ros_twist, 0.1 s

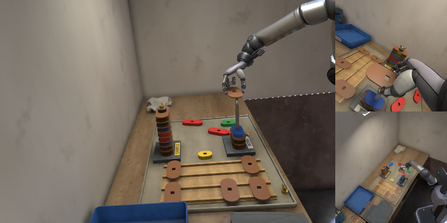R 385 -428 258, 29 29 -91, 71 -70 1, 31, tips 12 9 105, 12 69 105, 5 37 55, -8 35 49. Base. Camera 1226 199 622, -58 -72 -38, -74 66 -11

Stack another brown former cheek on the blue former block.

twist: {linear: {x: 0.000, y: 0.000, z: 0.000}, angular: {x: 0.00, y: 0.00, z: 0.00}}
gripper: {position: 0.017}
thumb: {thumb_x: 0.000, thumb_y: 0.000, thumb_z: 0.000}
index: {index_x: 0.000, index_y: 0.000, index_z: 0.000}
middle: {middle_x: 0.000, middle_y: 0.000, middle_z: 0.000}
ring: {ring_x: 0.000, ring_y: 0.000, ring_z: 0.000}
cmd_vel: {linear: {x: 0.000, y: 0.000}, angular: {z: 0.00}}
